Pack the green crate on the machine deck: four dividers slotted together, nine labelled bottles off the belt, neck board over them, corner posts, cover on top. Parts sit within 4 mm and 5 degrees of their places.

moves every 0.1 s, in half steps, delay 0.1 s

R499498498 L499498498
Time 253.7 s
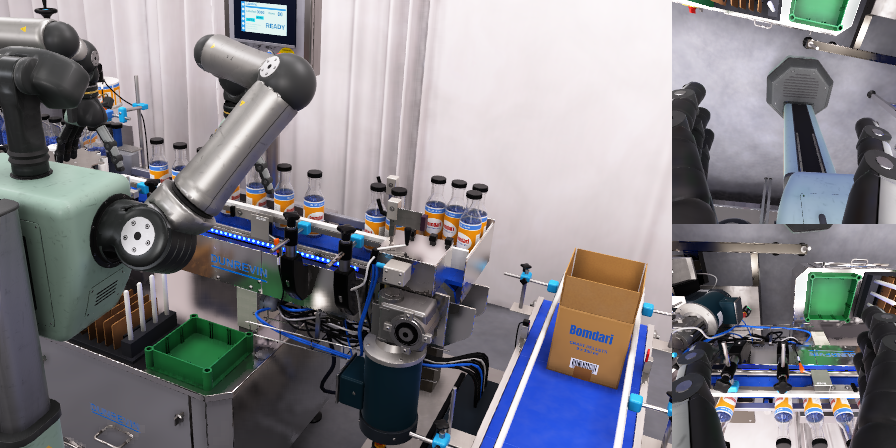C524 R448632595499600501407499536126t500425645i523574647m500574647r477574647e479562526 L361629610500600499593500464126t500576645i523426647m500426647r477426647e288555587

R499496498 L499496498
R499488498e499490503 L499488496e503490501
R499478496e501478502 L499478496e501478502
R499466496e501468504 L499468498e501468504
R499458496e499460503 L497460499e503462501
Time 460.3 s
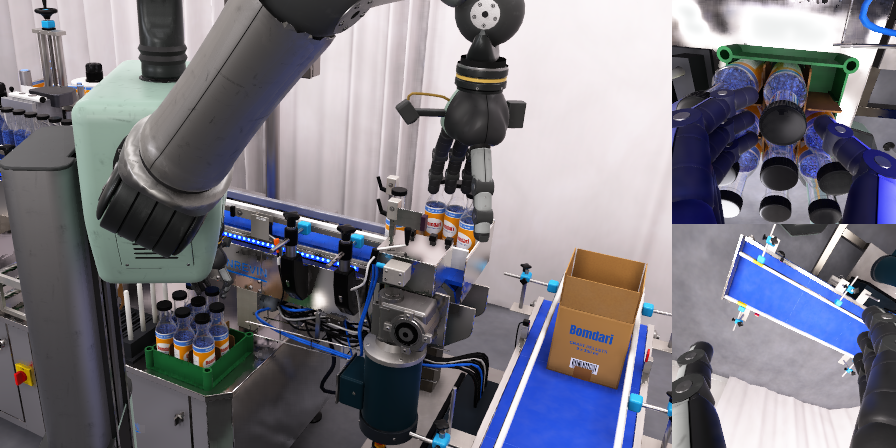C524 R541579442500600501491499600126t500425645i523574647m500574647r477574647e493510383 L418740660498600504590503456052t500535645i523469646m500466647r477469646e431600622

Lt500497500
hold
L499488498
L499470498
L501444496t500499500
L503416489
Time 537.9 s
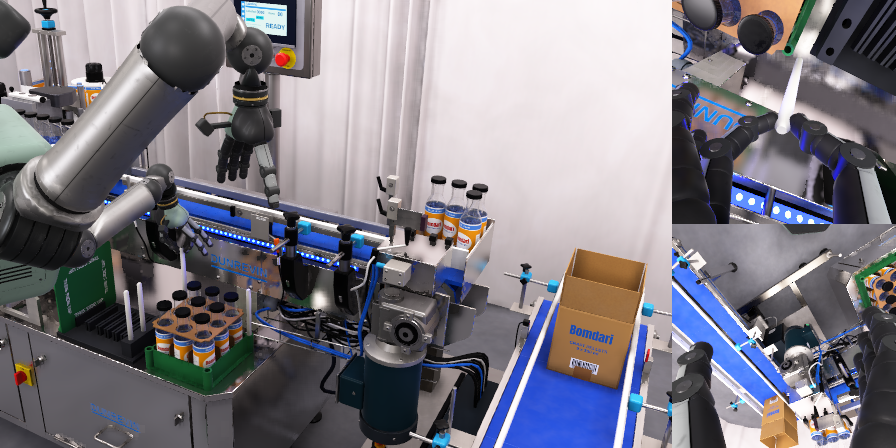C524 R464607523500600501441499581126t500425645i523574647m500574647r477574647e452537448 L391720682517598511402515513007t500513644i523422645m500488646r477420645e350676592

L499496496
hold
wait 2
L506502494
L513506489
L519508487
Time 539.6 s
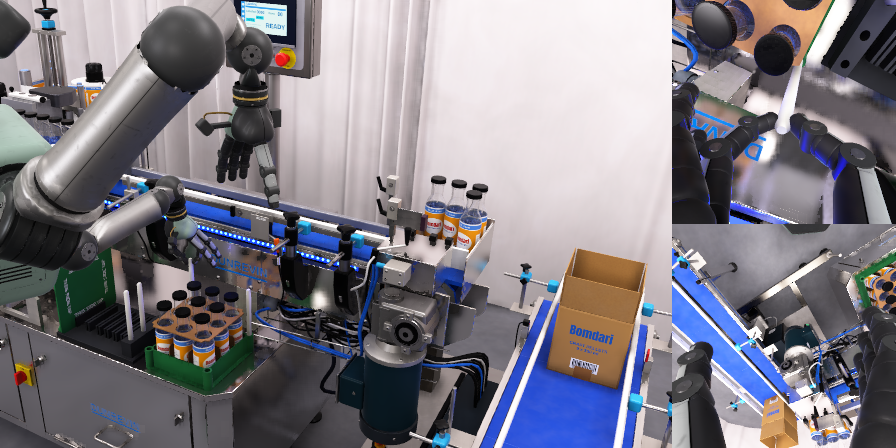C524 R464607523500600501441499581126t500425645i523574647m500574647r477574647e452537448 L398727678517598510402515513007t500513644i523422645m500488646r477420645e352676590

hold
L497500499
L499512498
L499528498
L499538498
L499542498
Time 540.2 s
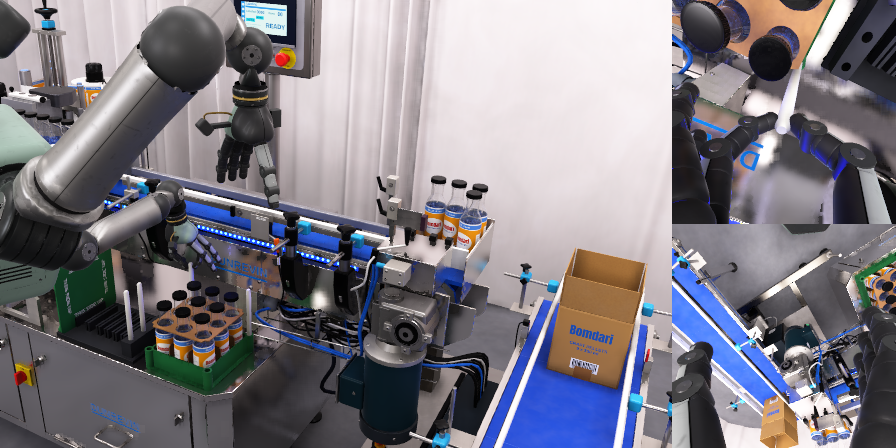C524 R464607523500600501441499581126t500425645i523574647m500574647r477574647e452537448 L398732678516598510402515513007t500513644i523422645m500488646r477420645e352676589

L499534498
L499522498
L499508498
hold
hold
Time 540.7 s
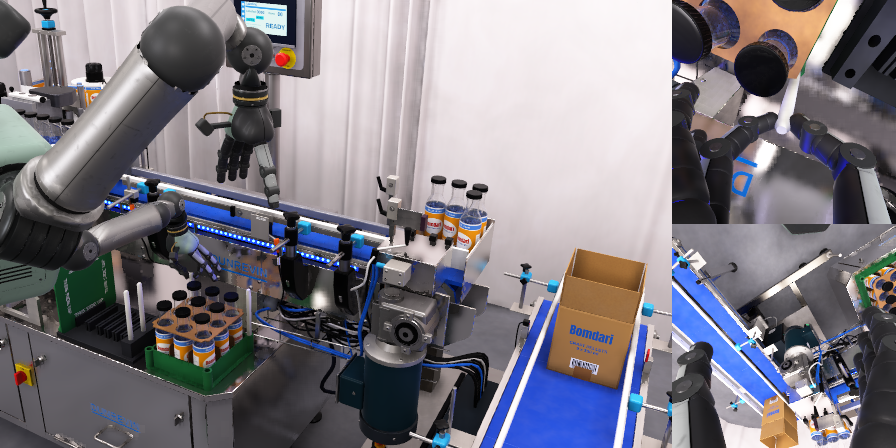C524 R464607523500600501441499581126t500425645i523574647m500574647r477574647e452537448 L398739678516598510402515513007t500513644i523422645m500488646r477420645e353676589

Lt500488495m500519491
Lt500499500m500501500
Lt500501500m500499500
hold
Lt500501499m500500499
hold
Lt500505499i500498499m500496499r500499499
Lt500508500i500487493m500493500r500488493
Lt500507500i500484490m500494500r500484490
Lt500503500i500484489m500497500r500485490
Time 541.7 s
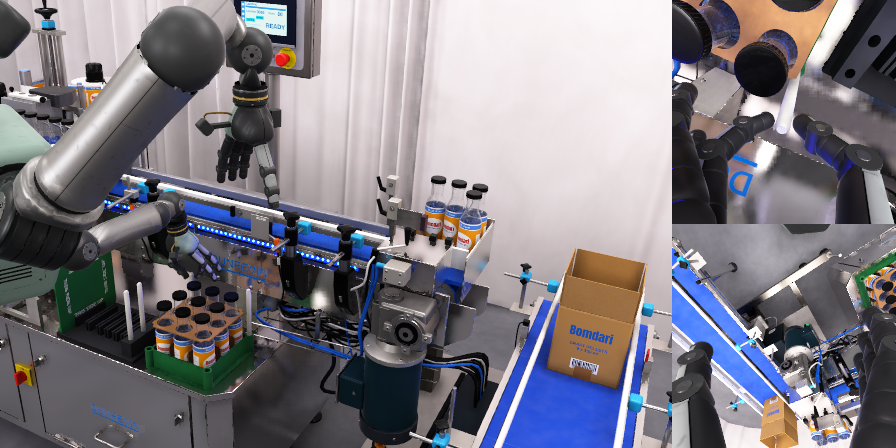C524 R464607523500600501441499581126t500425645i523574647m500574647r477574647e452537448 L398739678516598510402515513018t500518644i523418643m500483646r477417643e353676589

L497490499t500501500i500487491r500488491
L497474499
L492452494i500495496r500495496
L479432486500502500500i500498498r500497498
L457440472
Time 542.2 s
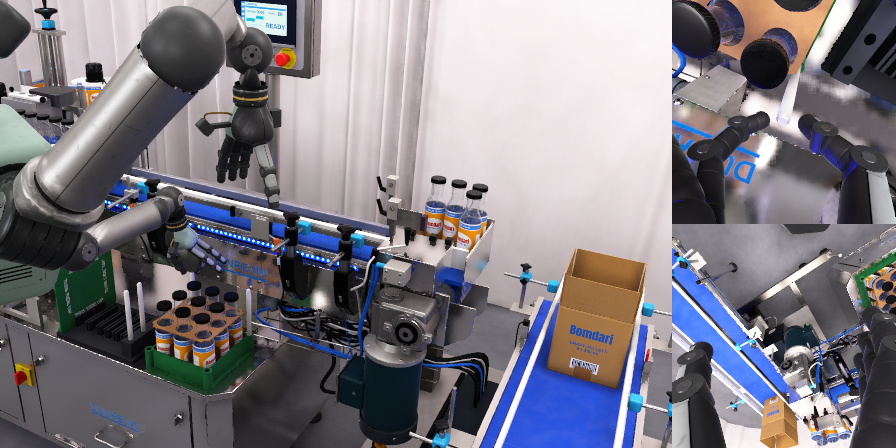C524 R464607523500600501441499581126t500425645i523574647m500574647r477574647e452537448 L397733678517598510402515513025t500522644i523399631m500480646r477399631e352677589

L430470456498504501500
L415492446497504499500i500499499
L410500444499504498500r500499499
L417502447500504500500r500498498
L424502454498504501500
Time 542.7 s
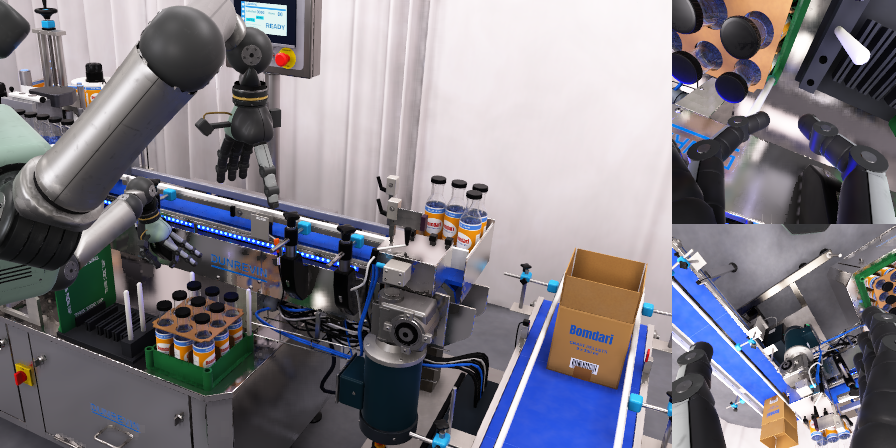C524 R464607523500600501441499581126t500425645i523574647m500574647r477574647e452537448 L379725666518598510403516516025t500522644i523398629m500480646r477399631e344684575

L441500463e478510465
L460500473500502500500
L477500487
L490500495
hold
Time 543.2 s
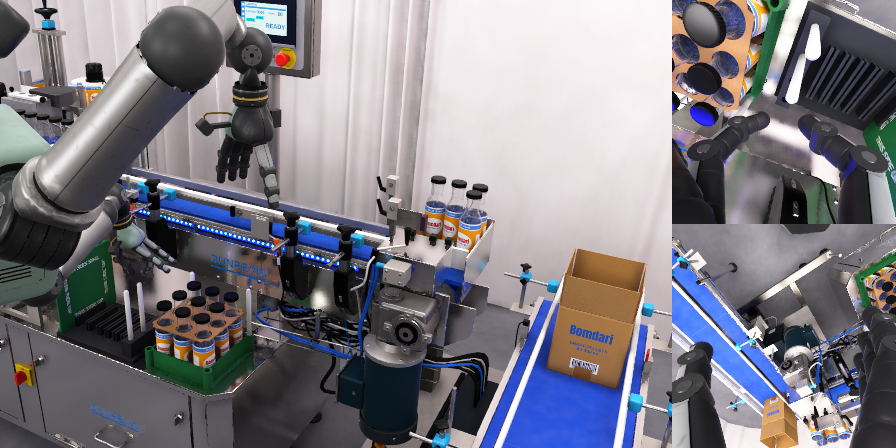C524 R464607523500600501441499581126t500425645i523574647m500574647r477574647e452537449 L365725658519598509403517519025t500522644i523397629m500480646r477399631e340687565

hold
hold
L499512498498500501500
L499528496498498501500
L499536496
L501538497498498501500
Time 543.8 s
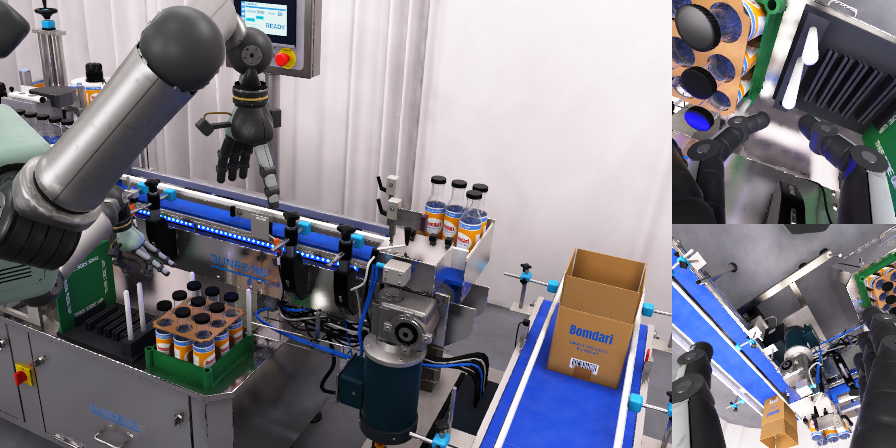C524 R464607523500600501441499581126t500425645i523574647m500574647r477574647e452537449 L365729657518598508403516518025t500522644i523397629m500480646r477399631e340687565

L501532497
L499522498
L499512498
hold
L497498499
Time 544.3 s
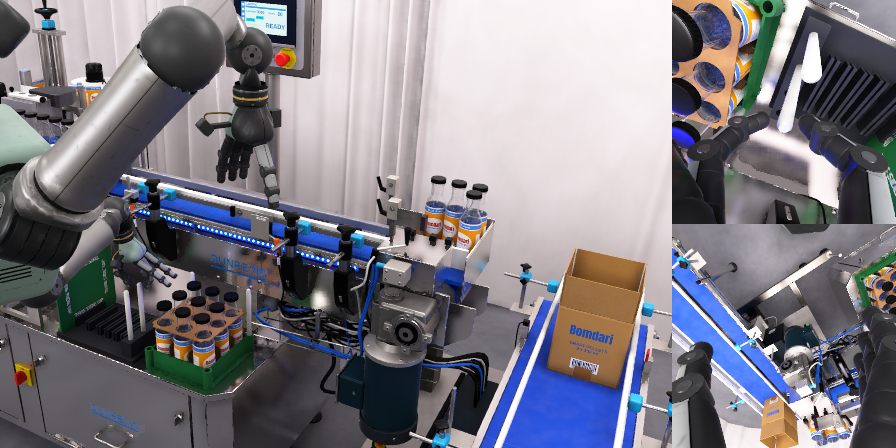C524 R464607523500600501441499581126t500425645i523574647m500574647r477574647e452537449 L365736657517598507403516517025t500522644i523397629m500480646r477399631e341687564

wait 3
Lt500498500m500503500r500498498
Lt500496500m500504500
Lm500504500
Lt500496500m500504500
Lt500496500m500504500
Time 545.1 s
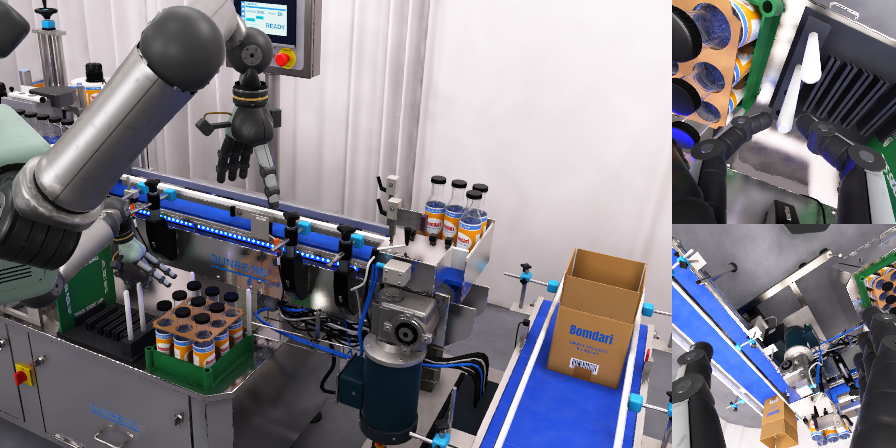C524 R464607523500600501441499581126t500425645i523574647m500574647r477574647e452537449 L365736657517598508403516517019t500519644i523397629m500483646r477400631e341687564

Lt500496500m500504500
Lt500496500m500504500
Lt500496500m500505500
Lt500497499i500501501m500507497r500498498
Lt500488495i500504504m500520490r500501501
Lt500480489i500506505m500531481r500504503
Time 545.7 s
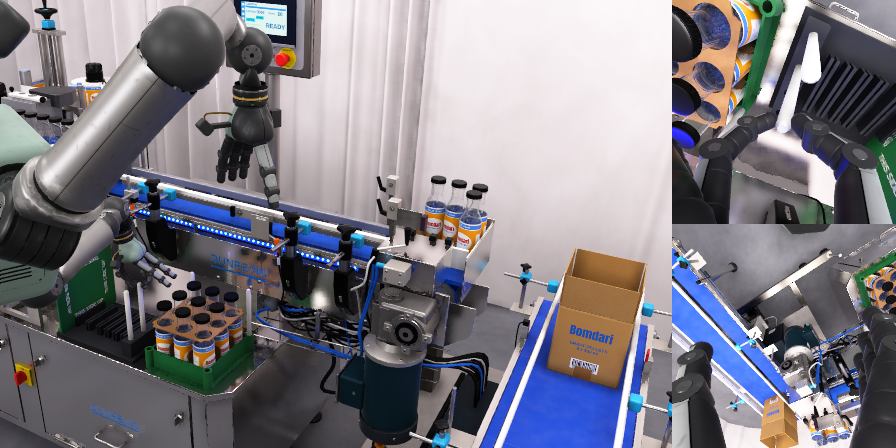C524 R464607523500600501441499581126t500425645i523574647m500574647r477574647e452537449 L365736657517598508403516517010t500515645i523398629m500487647r477400631e341687564

Lt500478488i500506505m500532480r500506505
Lt500478489i500506505m500532481r500507505
Li500506505r500506505
Li500507505m500533481r500506504
Lr500506504
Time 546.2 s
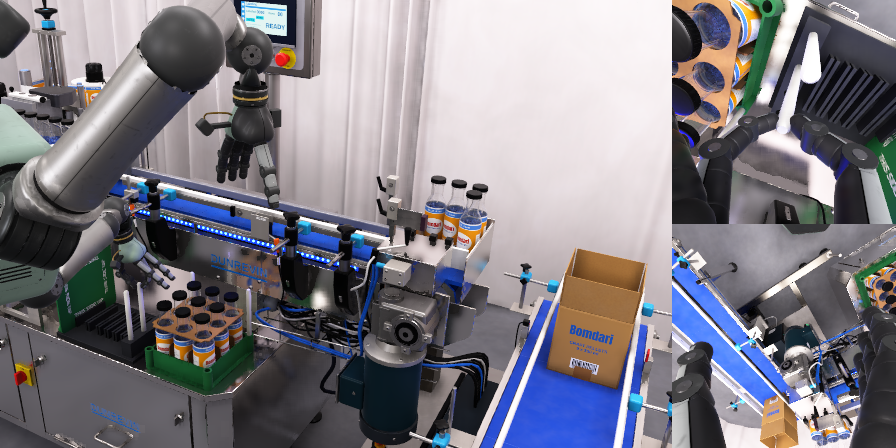C524 R464607523500600501441499581126t500425645i523574647m500574647r477574647e452537449 L365736657517598508403516517007t500513644i523405636m500489646r477408638e340687564

L499488498
L499472498i500504503r500504502
L498452501i500505503
L498436501i500504502r500503501
L499434498i500500499r500504502
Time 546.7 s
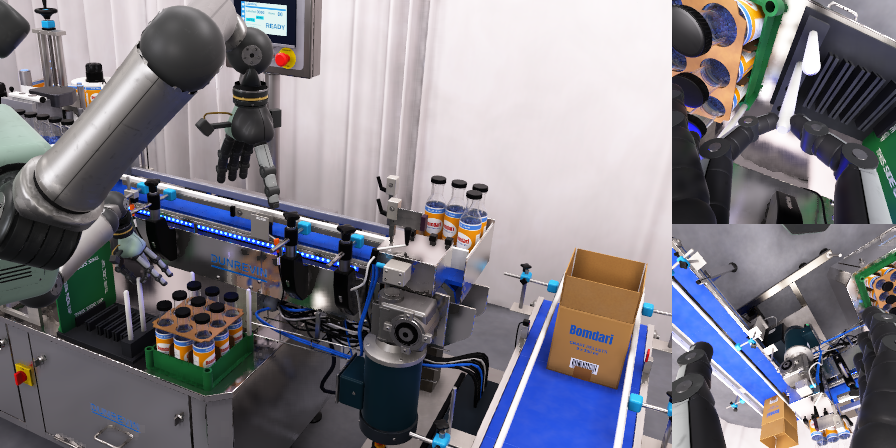C524 R464607523500600501441499581126t500425645i523574647m500574647r477574647e452537449 L365731657517598508403516517007t500513644i523413641m500489646r477415642e340687565

L499446498i500501500r500505502
L499462484501502502500i500504502r500505502
L498478454i500506503r500504502
L496492425502504499500
L496500404502508499500
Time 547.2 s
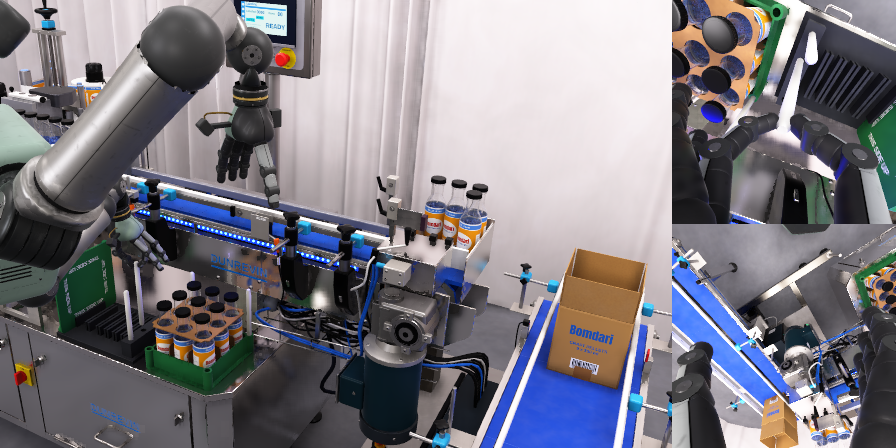C524 R464607523500600501441499581126t500425645i523574647m500574647r477574647e452537449 L365718653517598508403515518007t500513644i523418643m500489646r477421644e337687564

L509502400500508500500i500503501
L530502408500506500500
L556502422500506500500e463500459
L579502440
L589500451499504498500
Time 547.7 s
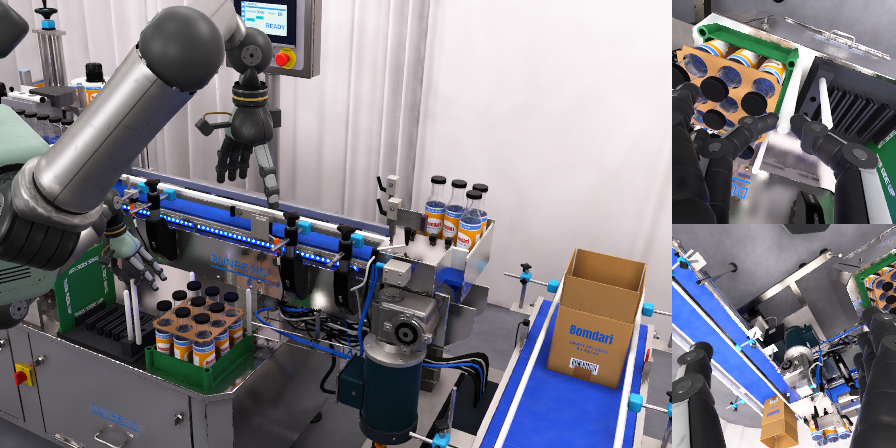C524 R464607523500600501441499581126t500425645i523574647m500574647r477574647e452537449 L372719628517598509404515524007t500513644i523422645m500489646r477422645e329688544

L590500455499504498500
L592500453499504498500
L594498452500504500500
L594498452500504500500
L592498455499504498500
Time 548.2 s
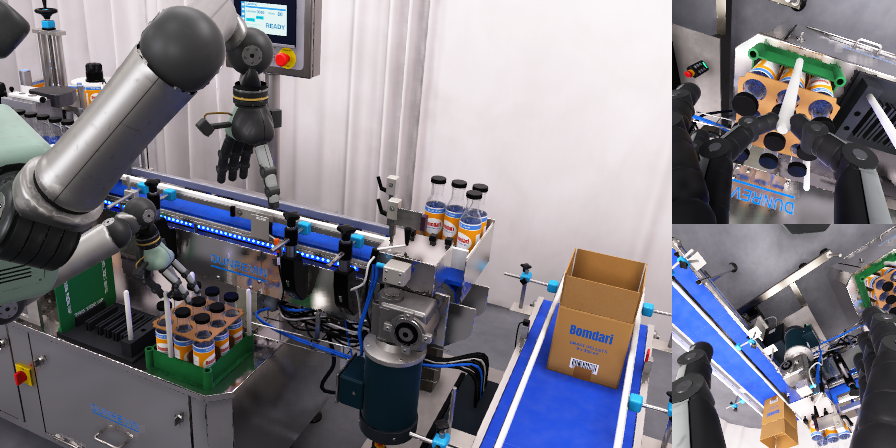C524 R464607523500600501441499581126t500425645i523574647m500574647r477574647e452537449 L398719615517598508405514527007t500513644i523423645m500489646r477422645e326689551

L589498462499504498500
L580500475
L562500490499502498500
L540500506
L520498510
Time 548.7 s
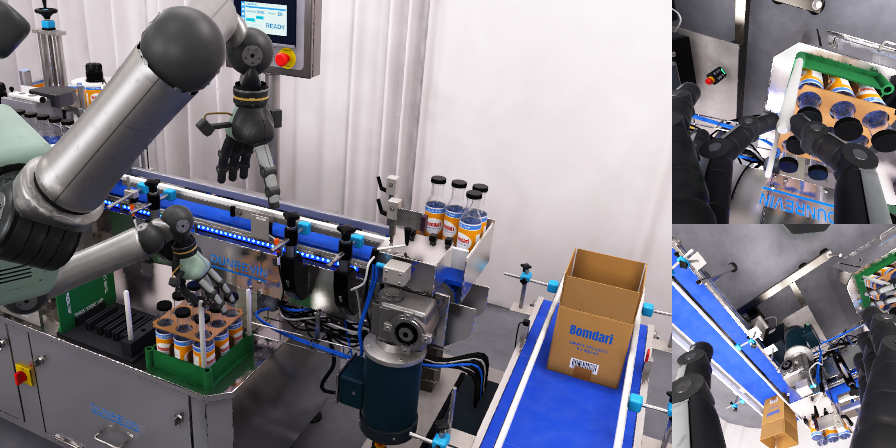C524 R464607523500600501441499581126t500425645i523574647m500574647r477574647e452537449 L421720607517598508406514530007t500513644i523423645m500489646r477422645e336688560

L506498506
hold
hold
L497498499
L494502502
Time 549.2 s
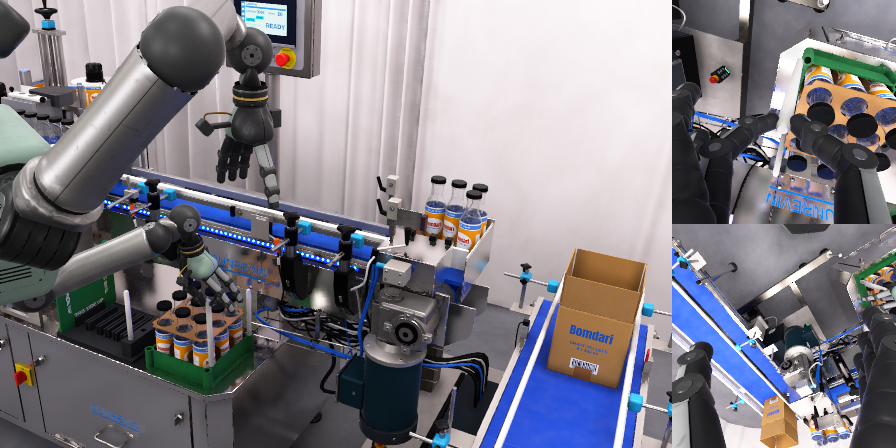C524 R464607523500600501441499581126t500425645i523574647m500574647r477574647e452537448 L424720609518598507406515530007t500513644i523423645m500489646r477422645e339687561

L487508506
L484510509497500499500
L484510509
L487512506
L493516504
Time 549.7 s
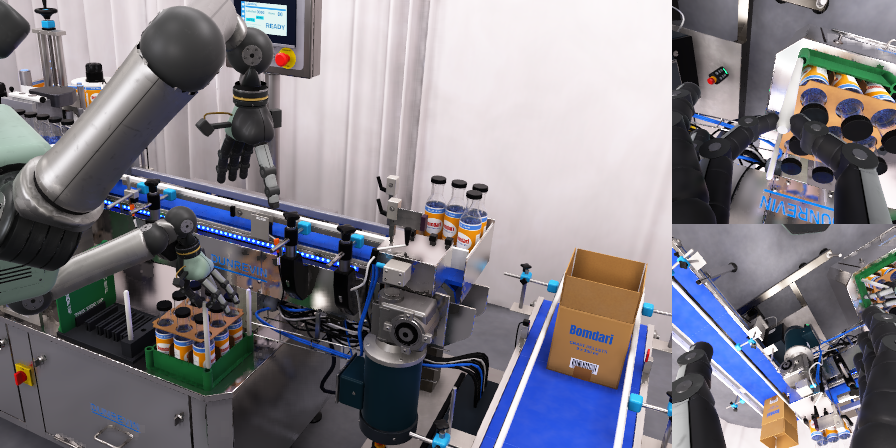C524 R464607523500600501441499581126t500425645i523574647m500574647r477574647e452537448 L421723611518598506406516530007t500513644i523423645m500489646r477422645e338688559

L496518501
L498518501
L498514501
hold
hold
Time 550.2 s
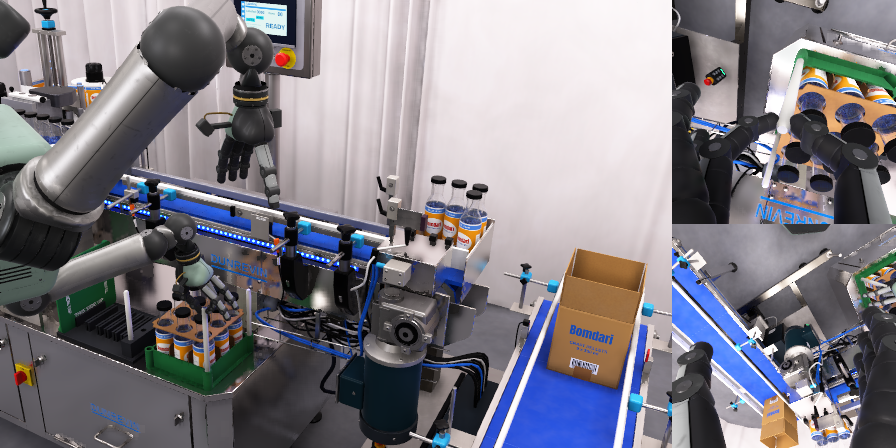C524 R464607523500600501441499581126t500425645i523574647m500574647r477574647e452537449 L420727611518598506406515530007t500513644i523423645m500489646r477422645e337688558

L497498499
hold
L497508499
L498522501
L498534501
L497542499
L497540499
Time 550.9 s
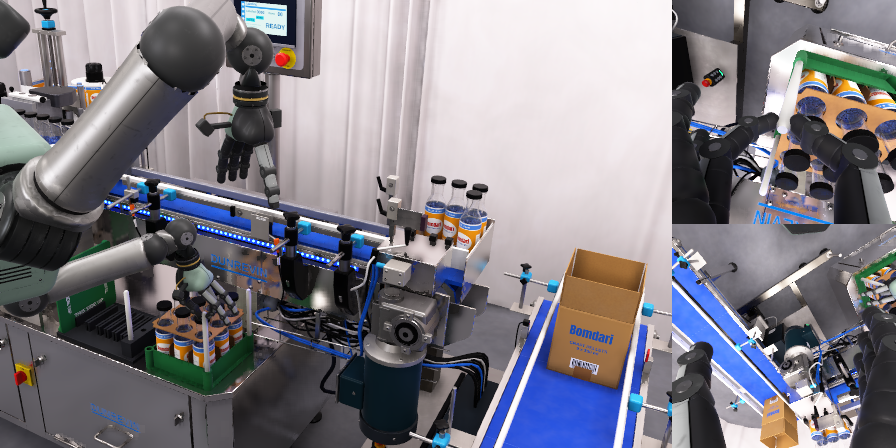C524 R464607523500600501441499581126t500425645i523574647m500574647r477574647e452537449 L420732611518598506406515530007t500513644i523423645m500489646r477422645e336688557

L500528500
L500516500
hold
hold
Lt500484493m500526487
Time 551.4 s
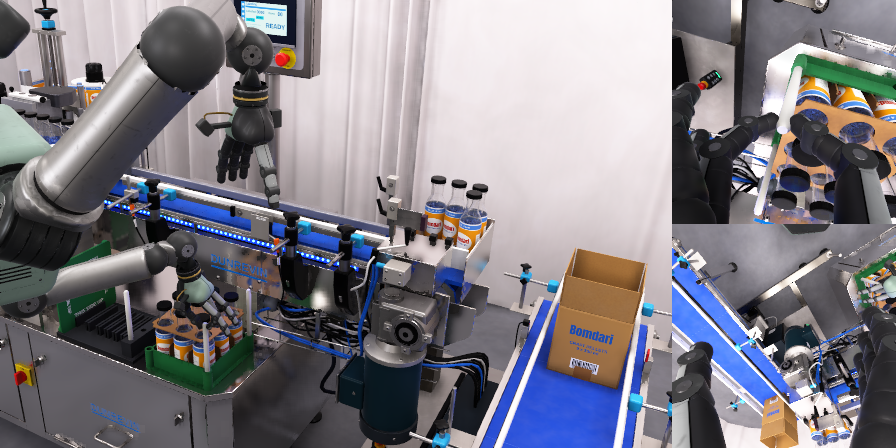C524 R464607523500600501441499581126t500425645i523574647m500574647r477574647e452537449 L420739611518598506406515530007t500513644i523423645m500489646r477422645e336688556

Lt500494498m500509497
Lt500501500m500500501
Lm500499500
hold
Lt500501500m500500499
Lt500503500m500498499
Lt500506500i500492496m500494499r500492496
Lt500507500i500486492m500494500r500486492
Lt500504501i500486492r500483489
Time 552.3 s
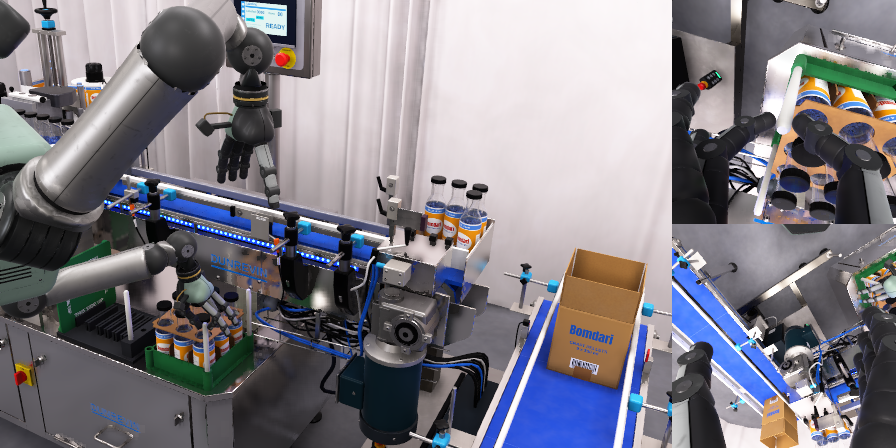C524 R464607523500600501441499581126t500425645i523574647m500574647r477574647e452537449 L420739611518598506406515530016t500517644i523421644m500484646r477421645e336688556

L497496499i500487492m500498501r500487491
L497482499i500490493r500489492
L496466501i500492494
L486444509i500493495r500495496
L472432516
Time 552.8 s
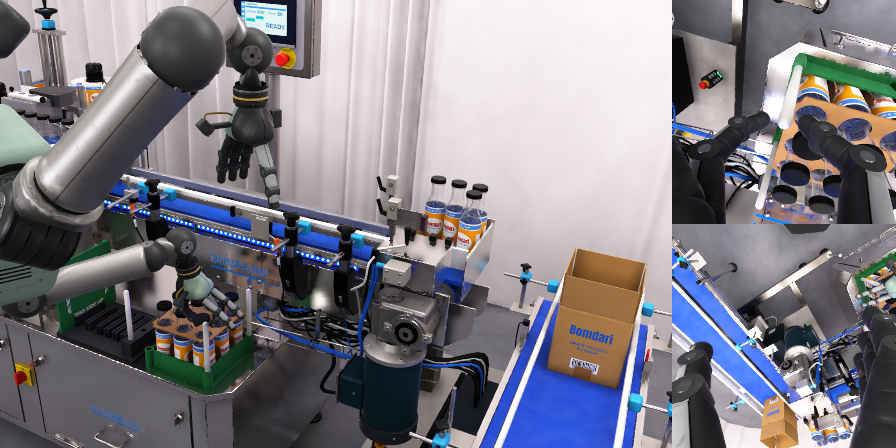C524 R464607523500600501441499581126t500425645i523574647m500574647r477574647e452537449 L420735611518598506406516530024t500522645i523402633m500480647r477401632e336688556

L445452531500498500500r500498498
L422482545
L413498548500498500500
L413500550
L411500550500498500500e496500487
